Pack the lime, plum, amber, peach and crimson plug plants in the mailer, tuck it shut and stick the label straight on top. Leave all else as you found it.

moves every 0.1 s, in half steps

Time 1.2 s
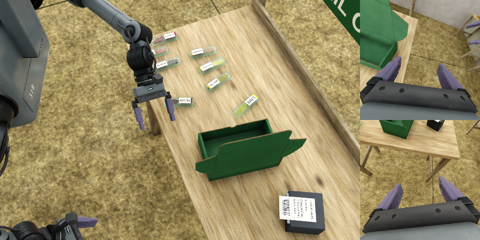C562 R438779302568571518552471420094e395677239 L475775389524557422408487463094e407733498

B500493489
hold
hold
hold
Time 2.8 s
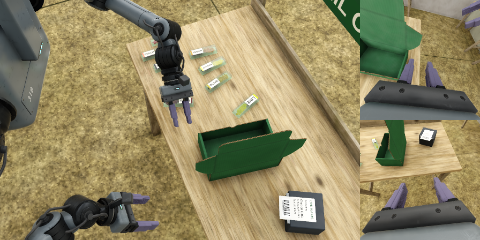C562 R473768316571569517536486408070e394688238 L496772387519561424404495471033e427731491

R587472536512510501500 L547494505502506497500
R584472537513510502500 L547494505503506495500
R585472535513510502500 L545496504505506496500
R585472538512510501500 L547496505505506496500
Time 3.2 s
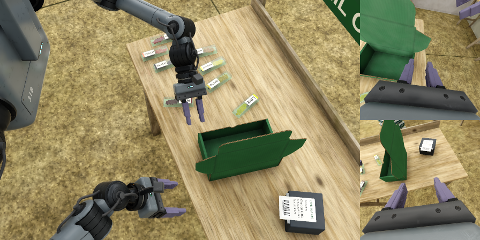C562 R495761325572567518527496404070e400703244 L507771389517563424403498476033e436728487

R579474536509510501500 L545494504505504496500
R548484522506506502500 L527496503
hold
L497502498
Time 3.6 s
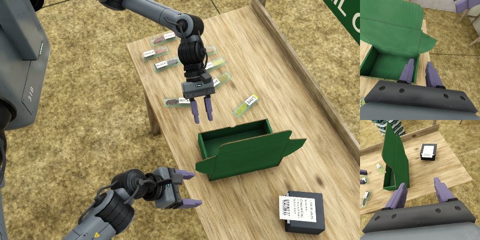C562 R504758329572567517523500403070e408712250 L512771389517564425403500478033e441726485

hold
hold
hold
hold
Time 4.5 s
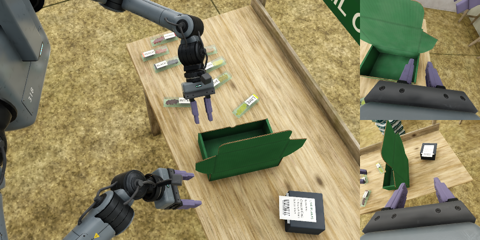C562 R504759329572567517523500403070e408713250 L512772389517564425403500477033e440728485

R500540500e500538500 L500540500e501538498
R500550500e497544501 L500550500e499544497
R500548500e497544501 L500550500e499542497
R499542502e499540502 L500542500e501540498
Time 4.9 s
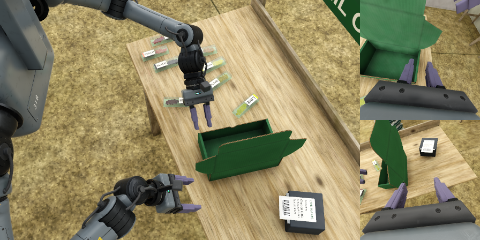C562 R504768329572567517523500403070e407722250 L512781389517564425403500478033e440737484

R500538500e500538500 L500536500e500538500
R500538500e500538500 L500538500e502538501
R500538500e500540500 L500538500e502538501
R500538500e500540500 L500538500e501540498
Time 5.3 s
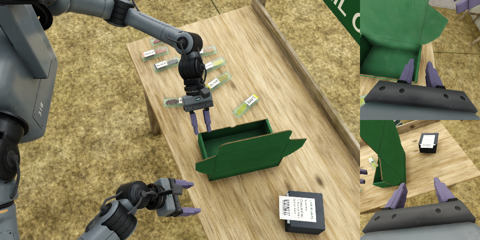C562 R504778329572567517523500403070e407731250 L512791389517564425403500477033e440746484

R500538500e500538500 L500538500e501540498
R500538500e500538500 L500538500e501538498
R500536500e500538500 L500536500e502536501
R500530500e503536499 L500530500e503536502
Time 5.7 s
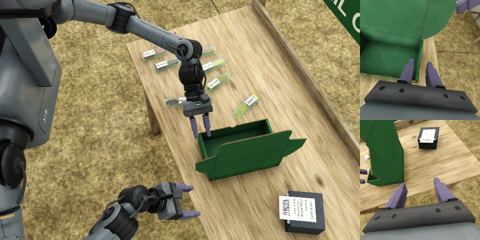C562 R504787329572567517523500403070e407740250 L512799389517564425403500477033e440754484

R500516500e504526498 L500518500e503528502
Le503512499
hold
L500500500
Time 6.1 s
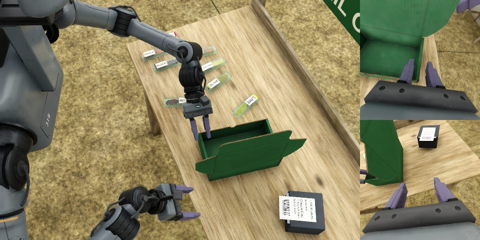C562 R504788329572567517523500403070e408743250 L512801389517564425403500477033e441758485

hold
hold
L503512488500502500500
L507526476
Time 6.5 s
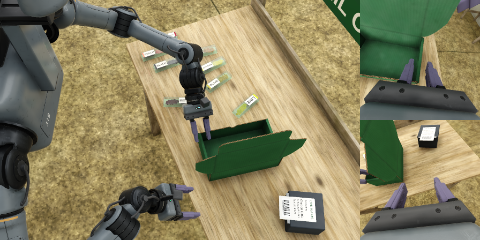C562 R504789329572567517523500403070e408743250 L513803387517564425402500478033e441758484

L505534474
L503534485
L502536494
L502534494
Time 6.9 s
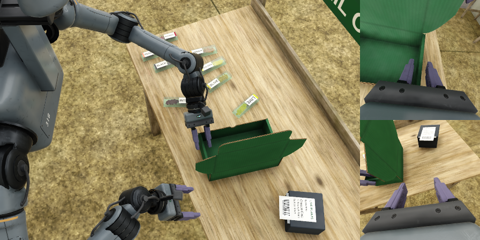C562 R504789329572567517523500403070e408743250 L513811384516564425402500478033e442760480

L501520496
hold
hold
L502500501500500500480
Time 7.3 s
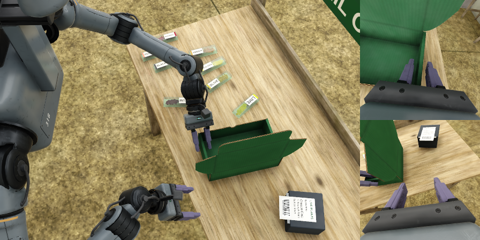C562 R504789329572567517523500403070e408743250 L513813384517564425402500478033e442761479

hold
hold
hold
hold
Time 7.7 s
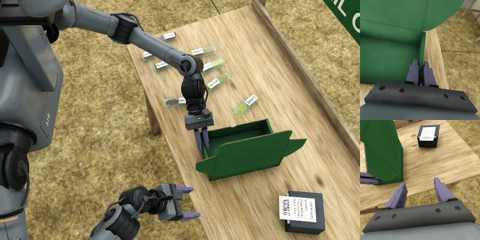C562 R504789329572567517523500403070e408743250 L513813384517564425402500478014e442760479

hold
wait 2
L497502491500492500500
L497502479500482500500
L495500468500474500500
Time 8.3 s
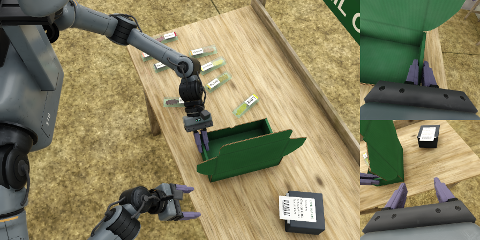C562 R504789329572567517523500403070e408743250 L513813382521564426404500472014e440762478

L494500458500468500500
L498500456500464500500
L503500456500462500500e463534466
L504500457498464499500e464534460
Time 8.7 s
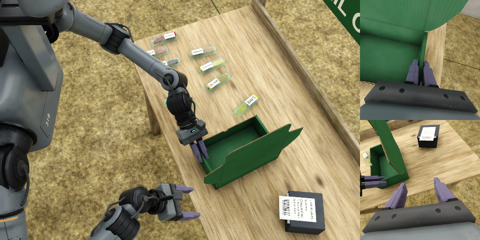C562 R504789329572567517523500403070e408743250 L513813373540565435415500448014e432769473

L508500460498464499500
L508500462500464500500
R500500500 L510498463500464500500
L514500464500464500500
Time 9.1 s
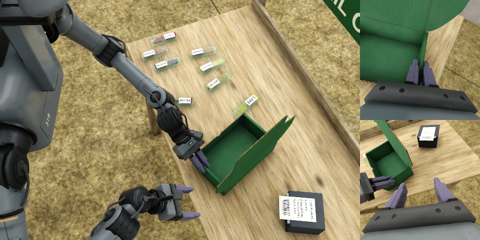C562 R503789329572567517523500403070e408743250 L514813365554564446429500429014e428774463

L518500466501464498500
L518498469501464498500
L519500472500464500500
L516500477500470500500e532488459
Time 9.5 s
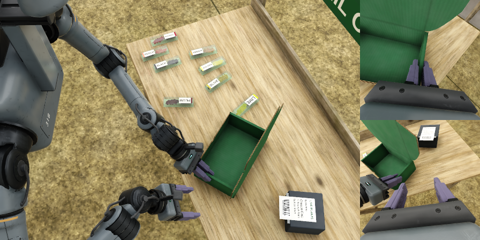C562 R503789329572567517523500403070e408743250 L518813357568565465455500411014e431775451

L512498486501480498520e532486473
L508498496501490498500e519492486
hold
L500500500
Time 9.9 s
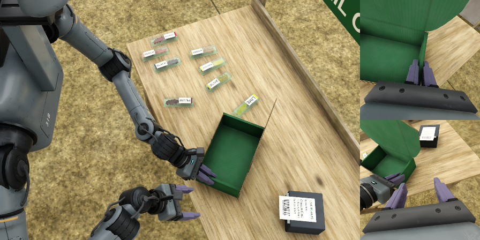C562 R504789329572567517523500403070e408743250 L520813355571564472463500407014e435773448

hold
hold
hold
hold
L488476504500500500506
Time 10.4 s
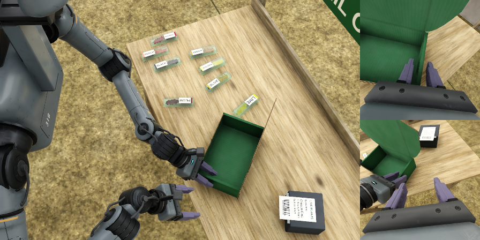C562 R503789329572567517523500403070e408743250 L520813355571564472463500407034e435773448

L475452512500498500516
L469450532
L467462553501494503500
L466484576499490504500
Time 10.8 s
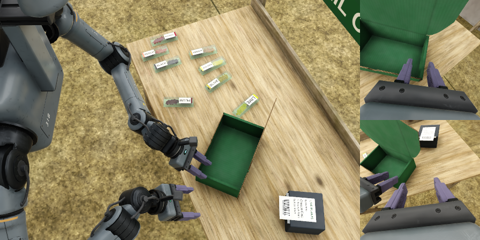C562 R504789329572567517523500403070e408743250 L514803362571565474465500406047e434773456

L468502592499488504500e468498573
L468512602502488504500e462496575
L468512602502488504500
L470510600501488506500
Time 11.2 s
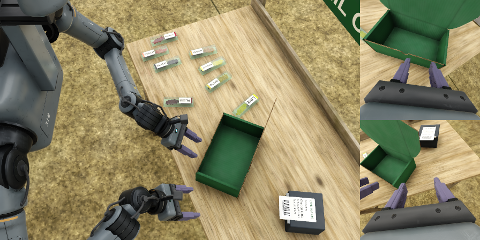C562 R503789329572567517523500403070e408743250 L506804383571567480474499404050e427771473

L471510601501488506500
L468512602502488504500e452480572
L468510602502486504500
L470510600501486506500
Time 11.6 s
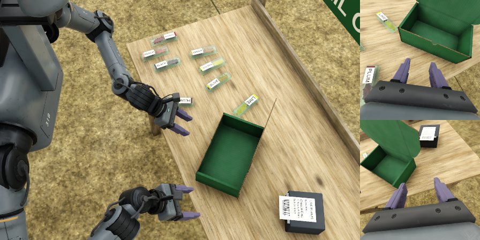C562 R503789329572567517523500403070e408743250 L500806403570570486482500402050e416767490

L470510600501488506500
L468510602501488506500
L468510602501488506500e443454560
L468510599502488504500e447448558
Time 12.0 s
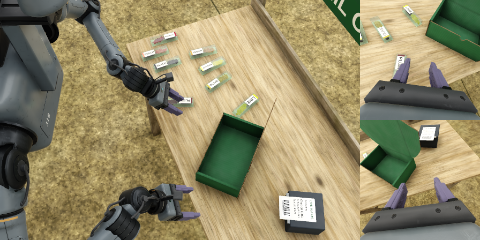C562 R503789329572567517523500403070e408743250 L492808428568573495493500400050e403758504

L471510591501488503500
L483506558501492503500
hold
L501500498
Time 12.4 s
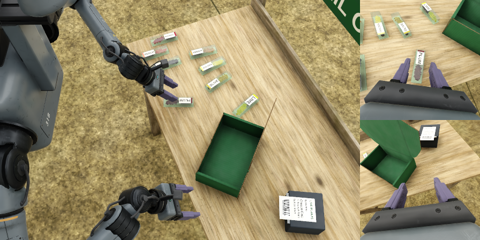C562 R503789329572567517523500403070e408743250 L488809441567574499498500400050e398749512

hold
hold
hold
hold
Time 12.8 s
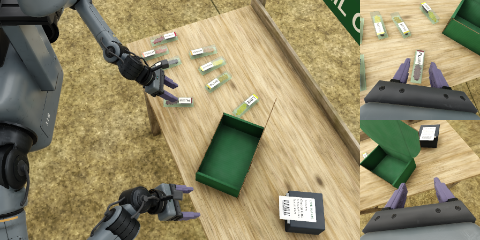C562 R503789329572567517523500403070e408743250 L488810441567574499498500400050e398749512

L500500500
L499500502
hold
hold
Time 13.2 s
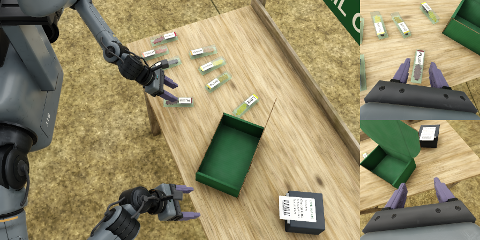C562 R503789329572567517523500403070e408743250 L488810441567574499498500400050e398749512

hold
L522520500
L543540500500500500497
L551546496500498500500
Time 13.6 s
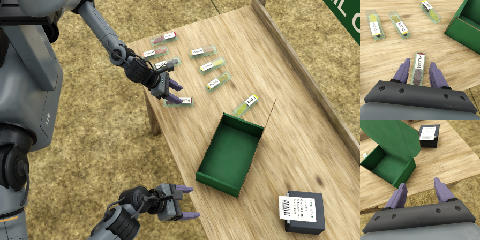C562 R503789329572567517523500403070e408743250 L492814441567574499498500400050e399752509

L545544497
L534538499
L521532502
L509518501500500500497
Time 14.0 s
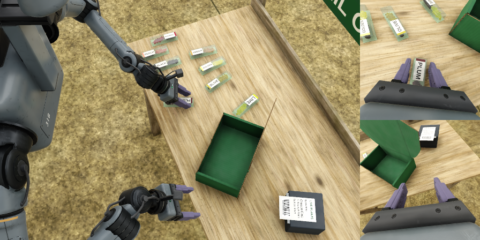C562 R504789329572567517523500403070e408743250 L501823441567574500499500400044e403758504

hold
L500500500500500500497
L500500500
L500500500500500500497
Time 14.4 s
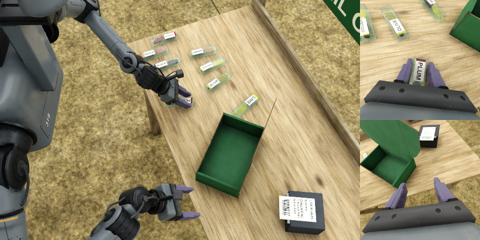C562 R503789329572567517523500403070e408743250 L501823441567574500499500400038e403758504

hold
L500500500500500500497
hold
L500496500500500500497
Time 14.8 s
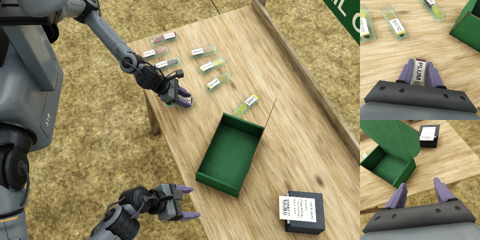C562 R503789329572567517523500403070e408743250 L501823441567574500499500400035e403758504

L500472500
L503448495500502500500
L512440474500508500500
L525444452500514500500
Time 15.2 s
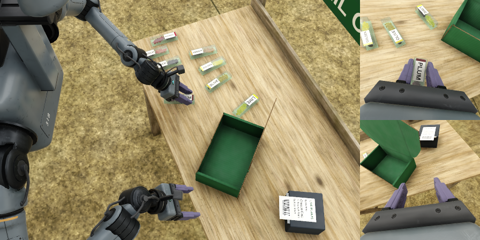C562 R503789329572567517523500403070e408743250 L502813437567574497495500400035e404757505

L536454428500522500500e529532459
L542464415500526500500e539542445
L543470411500526500500e548540438
L543470411500526500500
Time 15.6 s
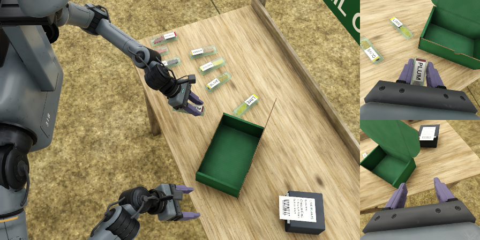C562 R503789329572567517523500403070e408743250 L512805419565574484476501403035e413765494

L544474409500524500500
L545480410499520502500
L544484409499518502500
L544486409498514499500e558508428
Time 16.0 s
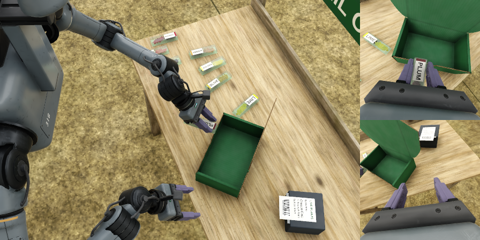C562 R504789329572567517523500403070e408743250 L522800398562575475462500408035e427769479

L545492410498508499500
L544498412500504500500
L546500413
L546502413
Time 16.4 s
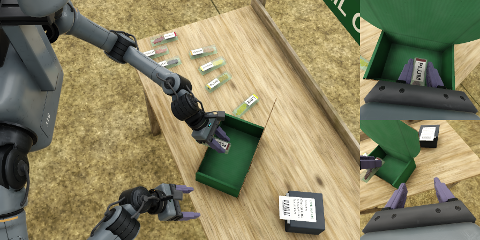C562 R504789329572567517523500403070e408743250 L532800379561574473459500409035e440768463

L544504412e549482427
L542504420
L525502452
L507500486
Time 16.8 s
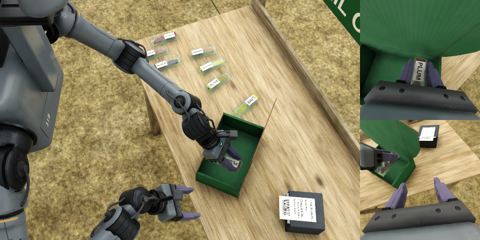C562 R504789328572567517523500403070e408743250 L539800365561574473459500409035e449764449

hold
hold
L511536498
L519572496500502500500
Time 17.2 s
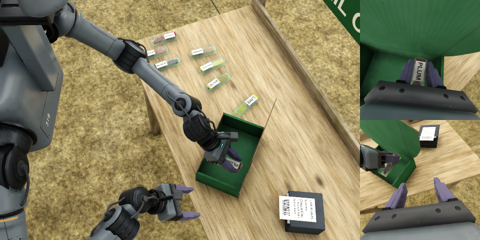C562 R504789329572567517523500403070e408743250 L540806365561574473459500409035e450763449

L516580498
L508572498
L503558499e494506484
L502542501500500500510
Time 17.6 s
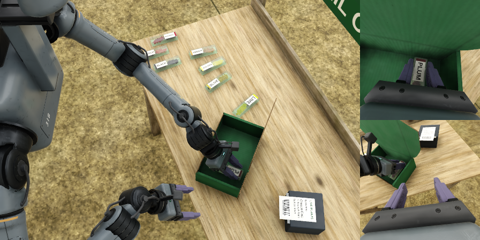C562 R504789329572567517523500403070e408743250 L542821364561574472458500409035e450763446

L500524500
hold
hold
hold
hold
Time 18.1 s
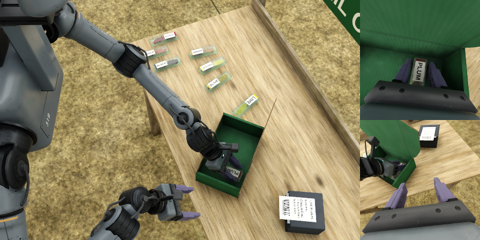C562 R503789329572567517523500403070e408743250 L542822364561574472458500409045e450763445

L495462504
L487426508
L478410522500496500500
L475416538500490500505
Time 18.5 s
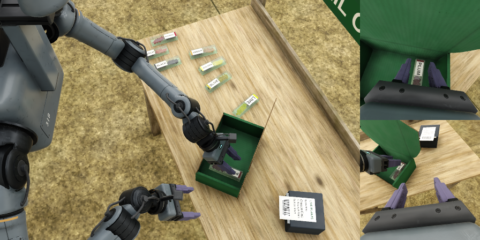C562 R504789329572567517523500403070e408743250 L539809366561574473459500409045e449764451

L491442564500480500500e478512536
L513470585500470500500
L525488596500464500500
L529494597500462500500
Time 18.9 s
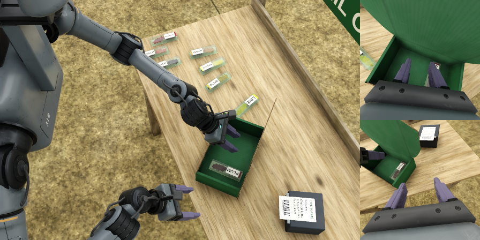C562 R503789329572567517523500403070e408743250 L541800386566574488483500402049e446765459

L531500595500462500500
L530500592500462500500
L527502590500462500500
L524504586500462500500
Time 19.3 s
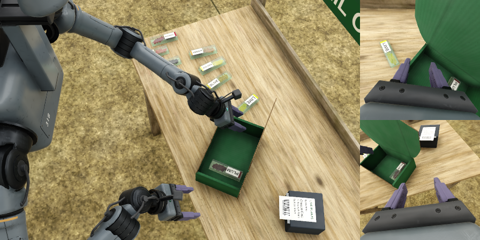C562 R503789329572567517523500403070e408743250 L547801404567574505508500400050e446763465

L521508577500464500500
L518510570500464500500
L517514564502462501500
L514516558502462501500
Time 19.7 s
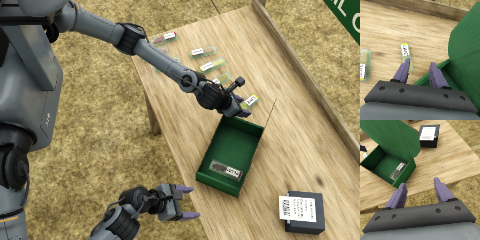C562 R503789329572567517523500403070e408743250 L552803422561575526539500408050e448761467

L513520549500464500500
L511524545501464498500
L509526544501464498500
L507522540500466500500
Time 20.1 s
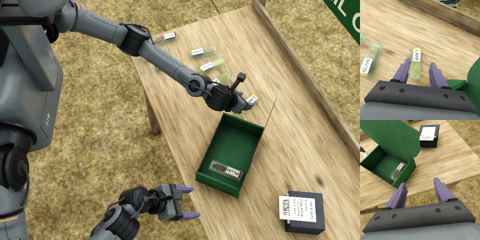C562 R503789329572567517523500403070e408743250 L554809432552574542563500422050e452758464

L503514524500478500500
hold
L500500500
hold
L503502502
